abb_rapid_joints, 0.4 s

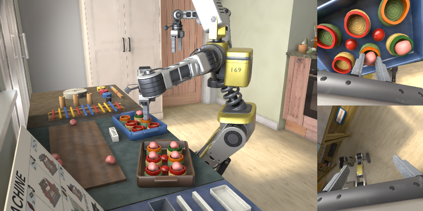R joints -10 128 28 110 -50 90 -147, 349 -308 311, 0 0 -100, 0 -100 0, 110. L joints 67 68 -78 132 -103 89 81, 317 240 56, 0 0 -100, 29 -96 0, 28. Torso joints 351. Base. Camera -219 1364 502, 37 -88 -30, -92 -38 -2
T_ROB_R: MoveAbsJ [-9.8,127.6,28.2,110.4,-50.2,89.7,-146.8], vmax, fine, tool0;
T_ROB_R: g_MoveTo 110.0;
T_ROB_L: MoveAbsJ [66.9,67.5,-78.4,132.0,-103.1,88.5,80.6], vmax, fine, tool0;
T_ROB_L: g_MoveTo 27.6;
Set_torso [350.8];
Set_base [0.0,0.0,0.0];

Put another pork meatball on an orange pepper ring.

T_ROB_L: MoveAbsJ [66.9,67.6,-78.4,132.0,-103.1,88.5,80.5], vmax, fine, tool0;
T_ROB_L: g_MoveTo 46.6;
